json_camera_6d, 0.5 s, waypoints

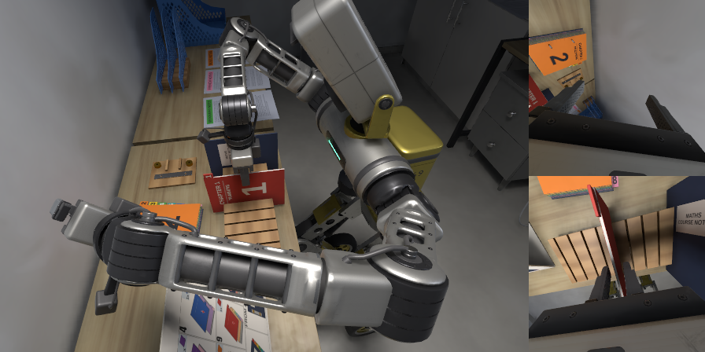R -50 2 793, 5 68 73, -12 -73 68, 24. L -270 72 493, -65 -6 76, -67 -43 -60, 110. Base. Camera 728, -5 -68 -74
{"right": {"position": [-0.050, 0.002, 0.793], "rotation": [-0.992, 0.119, -0.042, -0.116, -0.726, 0.678], "gripper": 0.024}, "left": {"position": [-0.270, 0.072, 0.493], "rotation": [-0.360, 0.901, -0.241, -0.672, -0.430, -0.603], "gripper": 0.110}, "base": [0.000, 0.000, 0.000]}

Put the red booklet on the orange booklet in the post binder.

{"right": {"position": [-0.052, -0.011, 0.779], "rotation": [-0.992, 0.120, -0.042, -0.117, -0.726, 0.678], "gripper": 0.000}, "left": {"position": [-0.270, 0.072, 0.493], "rotation": [-0.362, 0.900, -0.241, -0.673, -0.431, -0.601], "gripper": 0.110}, "base": [0.000, 0.000, 0.000]}
